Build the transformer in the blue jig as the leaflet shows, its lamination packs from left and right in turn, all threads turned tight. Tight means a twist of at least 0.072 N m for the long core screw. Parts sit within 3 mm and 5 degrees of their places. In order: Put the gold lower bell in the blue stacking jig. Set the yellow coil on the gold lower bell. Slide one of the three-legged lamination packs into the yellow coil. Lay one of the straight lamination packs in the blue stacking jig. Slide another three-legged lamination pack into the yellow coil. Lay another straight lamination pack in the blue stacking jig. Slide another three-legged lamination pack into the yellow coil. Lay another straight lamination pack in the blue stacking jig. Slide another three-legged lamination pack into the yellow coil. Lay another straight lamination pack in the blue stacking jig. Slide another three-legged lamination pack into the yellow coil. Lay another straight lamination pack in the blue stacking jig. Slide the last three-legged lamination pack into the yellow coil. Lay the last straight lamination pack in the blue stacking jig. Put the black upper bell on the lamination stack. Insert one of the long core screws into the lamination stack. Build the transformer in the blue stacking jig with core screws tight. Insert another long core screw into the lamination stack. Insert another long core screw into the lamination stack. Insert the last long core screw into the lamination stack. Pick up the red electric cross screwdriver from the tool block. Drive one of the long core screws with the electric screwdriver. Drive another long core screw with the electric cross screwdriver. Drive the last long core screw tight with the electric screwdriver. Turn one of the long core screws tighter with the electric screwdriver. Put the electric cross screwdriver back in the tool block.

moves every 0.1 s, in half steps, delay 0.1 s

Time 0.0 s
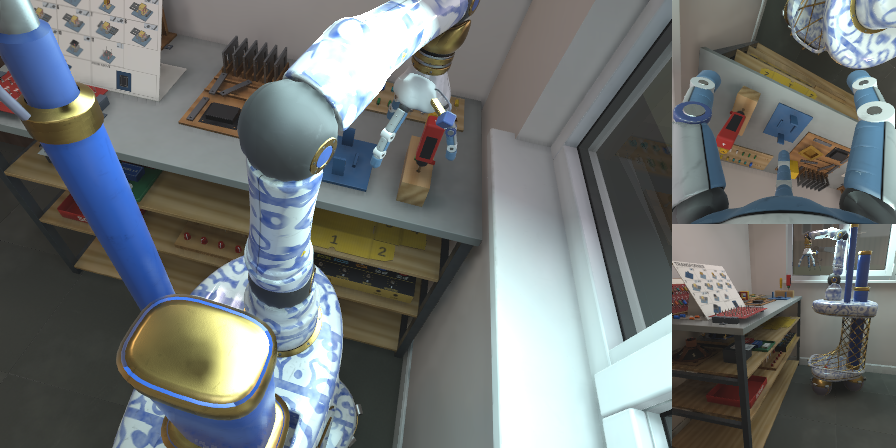C551 R540616392500600500404500528142t500418647i571541647m429541647e491564329

hold
R500496500
R500484500e500484500
R500468500e500466500
R500454500e500456500
R500446500e501456502
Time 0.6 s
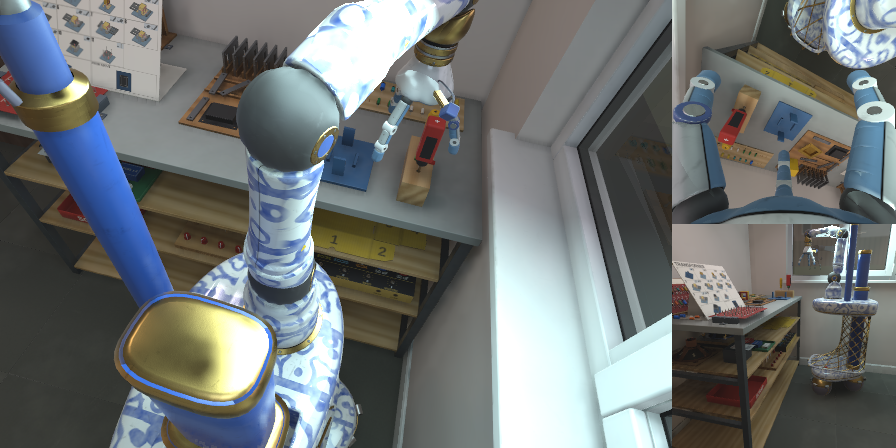C551 R540610392500600500404500528142t500418647i571541647m429541647e491558329

R500448500e501456502
R500454500e500456500
R500456500e500456500
R500456500e500456500
R500458500e500456500
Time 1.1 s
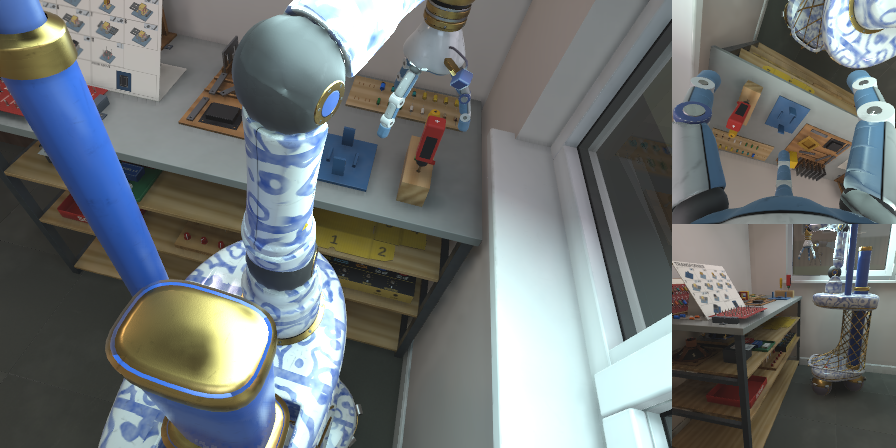C551 R540597392500600500404500528142t500418647i571541647m429541647e491547329

R500458500e500456500
R500460500e500456500
R500470500e499458498
R500484500e499474498
hold
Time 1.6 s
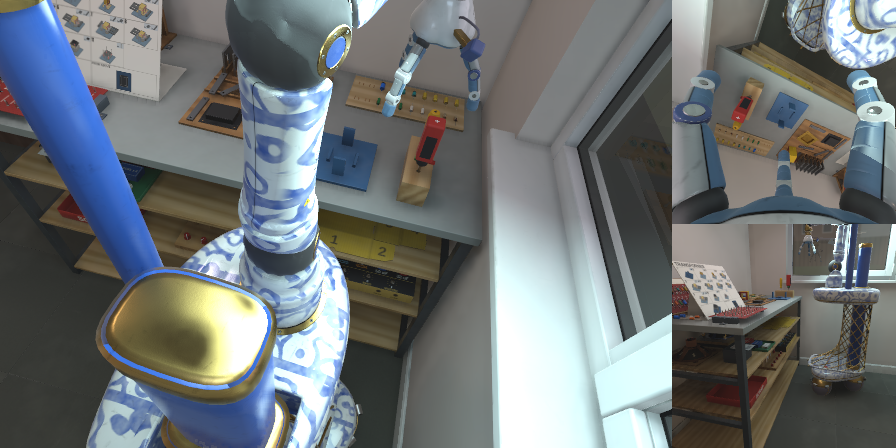C551 R540589392500600500404500527142t500418647i571541647m429541647e491538329

hold
hold
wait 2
B503505501
B509515502
B516528505
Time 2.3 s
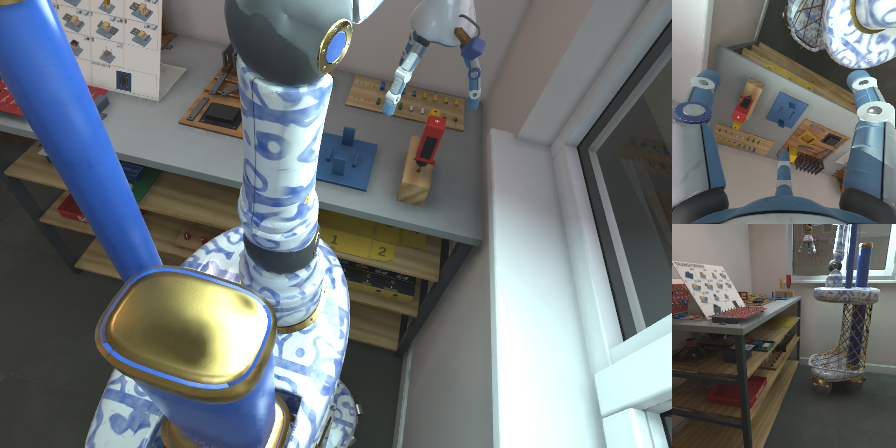C551 R539589393500600500404500527142t500418647i571541647m429541647e489537331

B523539507
B528547508
B531552508
B532555509
B531554509
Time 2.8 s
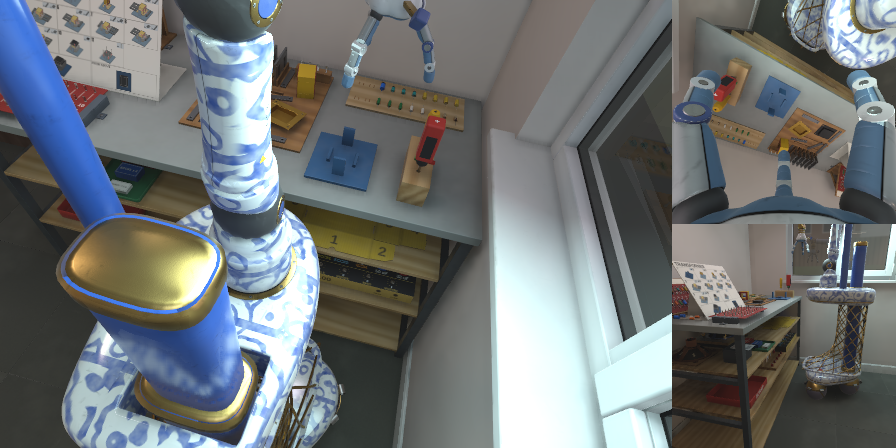C551 R519589414500600500403500525142t500418647i571541647m429541647e469537351

B528548508
B523540507
B518530505
B511519503
hold
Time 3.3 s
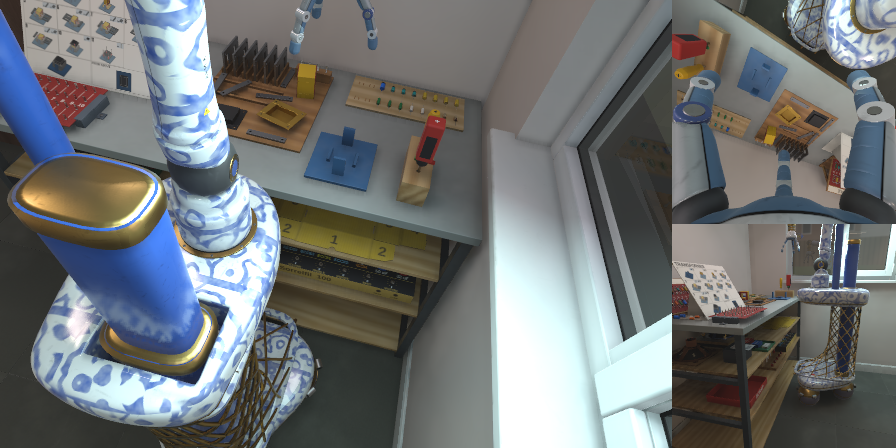C551 R500589431500600500403500523142t500418647i571541647m429541647e454537365

hold
hold
R499500503
hold
hold
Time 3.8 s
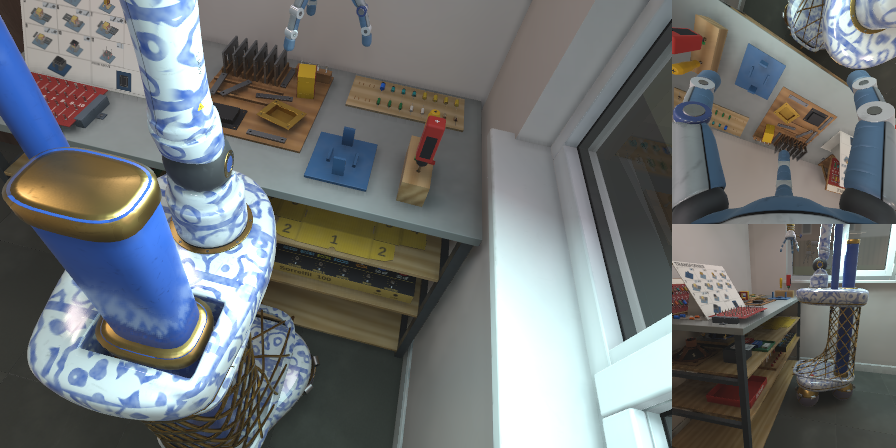C551 R498589433500600500403500522142t500418647i571541647m429541647e453537367

E499501
E489514
E469539
E448565
E439576
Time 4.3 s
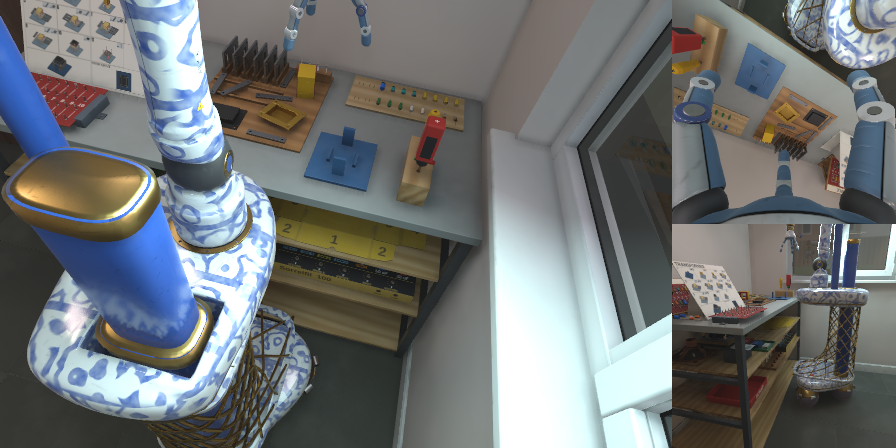C551 R498589433500600500403500522142t500418647i571541647m429541647e453537367

E449564
hold
hold
hold
hold
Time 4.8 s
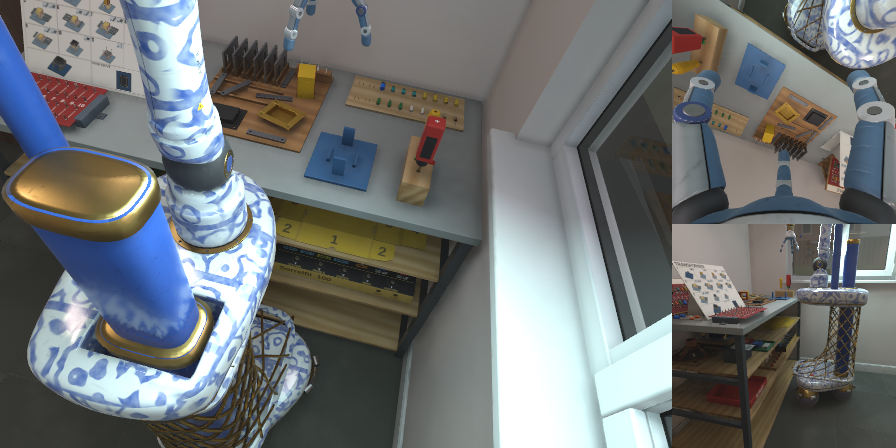C551 R498589433500600500403500522142t500418647i571541647m429541647e453537367

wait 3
Rt500498499i502501499m498501499
Rt500491495i508505495m492505495
Rt500482488i517510489m483510489
Rt500478484i521512485m479512485
Rt500482485i517510486m483510486
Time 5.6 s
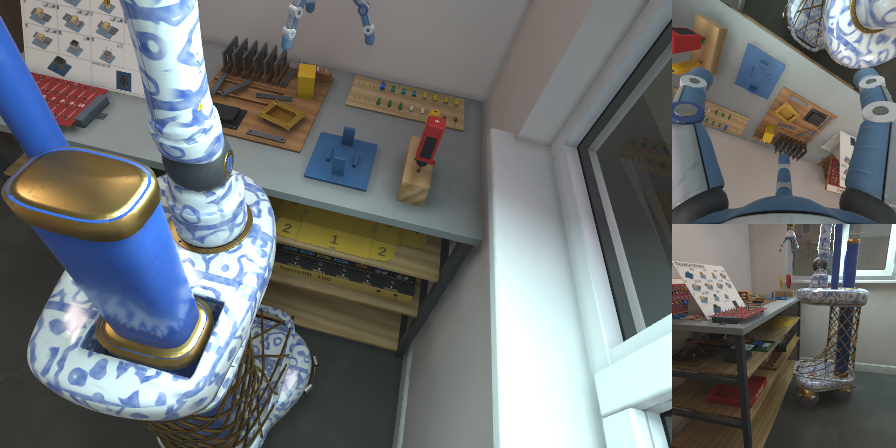C551 R498589433500600500403500522142t500405639i582547640m418548640e453537367

Rt500490491
hold
hold
hold
R497514509500502500500t500506505i494497504m506497504
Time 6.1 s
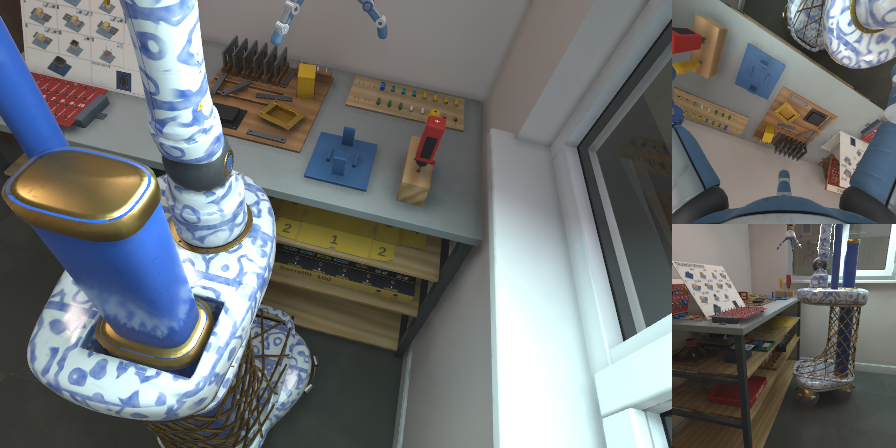C551 R498589433500600500403500522142t500391627i595555629m405555629e453537367

R493530522500504500500t500511510i489494508m511494508
R490552540500506500500t500512510i489493509m511493509
R486570552500506500500t500512509i490494508m510494508
R484586563500508500500t500513509i491495507m509495507
R480596568502510499500t500512507i489494507m511494507
